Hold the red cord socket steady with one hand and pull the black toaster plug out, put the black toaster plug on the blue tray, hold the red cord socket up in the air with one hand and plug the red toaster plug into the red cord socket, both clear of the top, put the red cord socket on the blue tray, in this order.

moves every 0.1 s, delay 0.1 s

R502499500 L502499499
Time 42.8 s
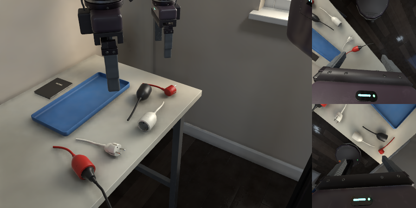C536 R507586443500600500478500598110e554495494 L480566370500600500521500402110e543468326

R502501500 L502501499
R502504499e498503499 L501505499e499508502
R501510499e498509499 L501510499e499514502
R501515499e499516499 L502515499e499519502
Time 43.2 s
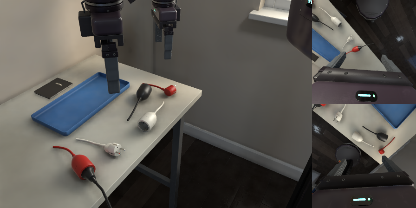C536 R507589443500600500479500598110e554498494 L480569370500600500521500402110e543471326

R501519500e499518499 L502520499e499522502
R502524500e498519499 L501524499e498525502
R502525500e497519499 L501525499e497525502
R502520499e498518499 L502520499e498522502
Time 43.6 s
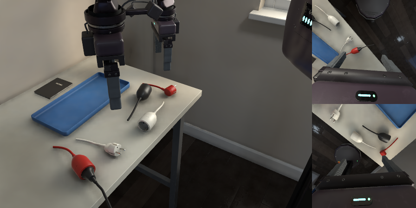C536 R507599443500600500478500598110e554507494 L480579370500600500521500402110e543480326

R502517499e499518499 L502518499e499521502
R502518500e499518499 L502519499e499522502
R502518500e499518499 L502519499e499522502
R501519500e498518499 L502519499e499522502
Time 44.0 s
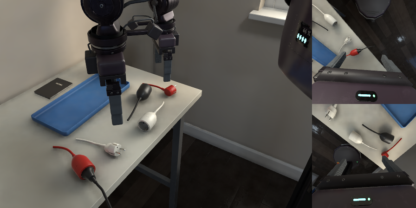C536 R507609443500600500479500598110e554515494 L481589370500600500521500402110e543489326

R501518499e499518499 L501518499e499522502
R501519499e499519499 L501519499e499522502
R502519499e499519499 L501519499e499522502
R502518500e499519499 L502518499e499522502
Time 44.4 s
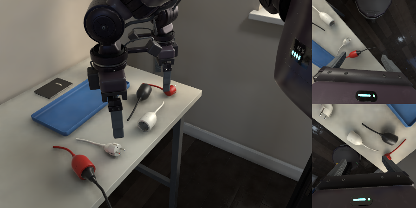C536 R506617443500600500479500598110e554524494 L480596370500600500521500402110e543498326

R502518500e499519499 L502518499e499522502
R502519500e499519499 L502520499e499522502
R502519500e499518499 L501520499e499522503
R501518499e499518499 L501519499e499522503
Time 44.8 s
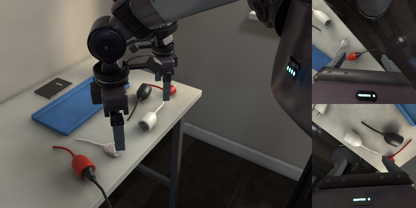C536 R507626443500600500479500598110e554533494 L481605370500600500521500402110e543506326

R501519499e498519499 L501519499e499523502
R502520500e499520499 L502520499e499523502
R502518500e500520500 L502517500e500522502
R501513499e501519500 L501512499e501519502
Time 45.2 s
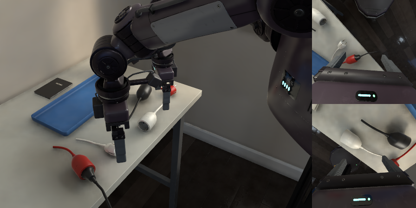C536 R507635443500600500479500598110e554542494 L481615370500600500521500402110e543515326

R501507499e500511499 L501507499e500513502
hold
R502499500
hold
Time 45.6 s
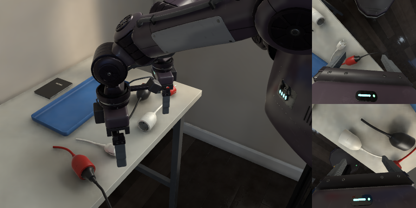C536 R507636443500600500479500598110e554545494 L481616370500600500521500402110e544518326

hold
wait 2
L500500502501498501500
L498500508503493501500
L494499514506486502500
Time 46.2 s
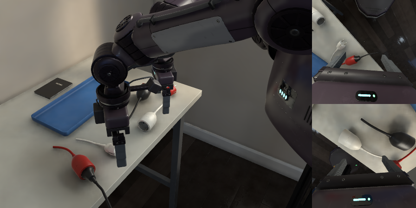C536 R507636443500600500479500598110e554545494 L480616371500600501524501403110e543519326

L490499519508479502500
L487498523511473501500
L485497525513468500500
L482495523515463499500e485524490
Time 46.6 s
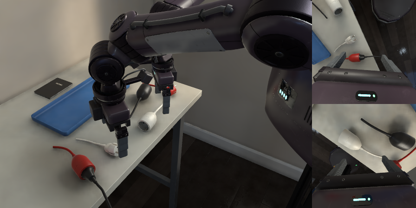C536 R507636443500600500479500598110e554545494 L475615380495599514556514418110e538525323

L479495520516458496500e484529489
L477496513516455493500e485531490
L475497505516454491500e488530490
L476500499516454489500e490529489
